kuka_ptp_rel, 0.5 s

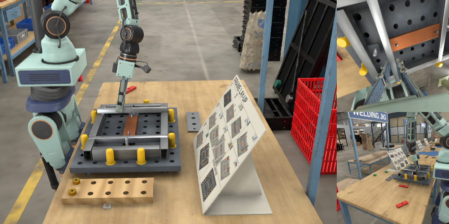R joints -18 34 -38 138 19 25 -33, 277 -140 927, -21 -17 -96, 0 -98 17, 19. Torso joints 450. Base. Camera 465 -1492 1523, 0 91 -42, 100 -1 -2

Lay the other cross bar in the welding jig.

PTP_REL {A1 12.03, A2 -1.55, A3 6.78, A4 -1.87, A5 2.37, A6 2.58, A7 -8.98}
GRIP(8.8)
